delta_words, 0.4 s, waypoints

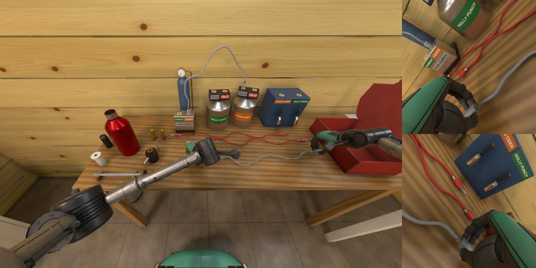R 545 485 397, 24 97 2, -11 1 99, 13, tips 15 34 124, 23 62 125, 6 61 124, -10 40 61, -21 40 55. L -20 486 338, -23 97 -2, 9 0 -100, 13, tips 15 -34 124, 24 -62 125, 6 -62 125, -10 -41 58, -21 -41 52. Base. Head 0 38. Camera 524, 0 69 72, 100 0 0

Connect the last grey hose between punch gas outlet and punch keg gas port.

R up 28 cw 1 close 13t503523491i498488496m499490496r500501497l500500498 L left 1 up 28 near 1 ccw 1 close 13t502479492i498511496m499511496r500500500l500500500 B500500500 E503496
